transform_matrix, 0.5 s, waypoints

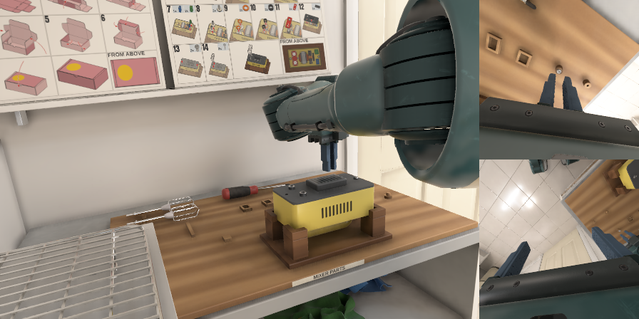R 416 -27 1236, 0 0 -100, 0 100 0, 110. L 609 271 956, -1 0 -100, 71 -70 0, 14. Base. Camera -270 352 1213, 95 18 -25, 16 -98 -9
right matrix: -1.000 0.000 0.000 0.416 0.000 1.000 0.001 -0.027 0.000 0.001 -1.000 1.236; gripper: 0.110
left matrix: 0.703 0.711 -0.007 0.609 0.711 -0.703 -0.001 0.271 -0.006 -0.004 -1.000 0.956; gripper: 0.014
base: 0.000 0.000 0.000

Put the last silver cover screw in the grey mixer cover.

left matrix: 0.705 0.709 -0.007 0.609 0.709 -0.705 -0.001 0.271 -0.005 -0.004 -1.000 0.921
